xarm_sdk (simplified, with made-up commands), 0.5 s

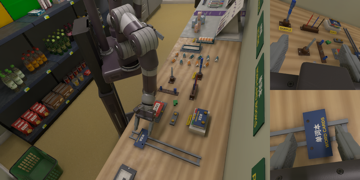R 20 -474 65, -41 -46 -79, -76 65 1, 70. L 298 66 259, 41 -87 -29, -81 -49 33, 94. Base. Camera 11 -915 813, 4 71 -71, 96 -22 -17
right.set_servo_cartesian([20.2, -473.7, 65.2, 179.4, -37.7, -130.5])
right.set_gripper_position(633)
left.set_servo_cartesian([297.7, 66.2, 258.6, 131.4, -63.8, -13.2])
left.set_gripper_position(850)
base.move(0.0, 0.0, 0.0)

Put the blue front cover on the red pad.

right.set_servo_cartesian([9.0, -481.4, 48.4, 179.3, -37.6, -130.4])
left.set_servo_cartesian([298.1, 65.8, 258.4, 131.4, -63.8, -13.1])
base.move(0.1, -0.2, 0.0)
